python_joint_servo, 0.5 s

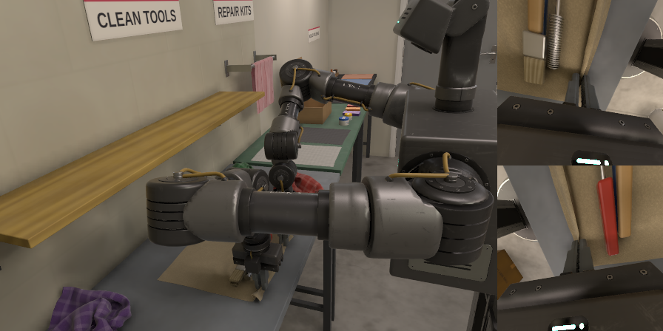R joints 105 13 -127 118 -48 -3 -81, 427 -101 14, 0 11 -99, 100 2 0, 2. L joints 92 17 -107 117 -68 -7 -81, 424 89 14, 0 -11 -99, -100 -2 0, 6. Torso joints 734. Base. Camera 128 759 637, 38 -84 -38, -92 -38 -8
right.servo_j([1.830, 0.225, -2.216, 2.061, -0.833, -0.047, -1.419])
right.gripper.move(0.002)
left.servo_j([1.608, 0.299, -1.868, 2.040, -1.192, -0.118, -1.414])
left.gripper.move(0.006)
torso.move(0.734)
base.move(0.000, 0.000, 0.000)

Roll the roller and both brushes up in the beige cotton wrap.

right.servo_j([1.831, 0.218, -2.205, 2.146, -0.848, -0.098, -1.344])
right.gripper.move(0.000)
left.servo_j([1.605, 0.290, -1.864, 2.131, -1.207, -0.152, -1.318])
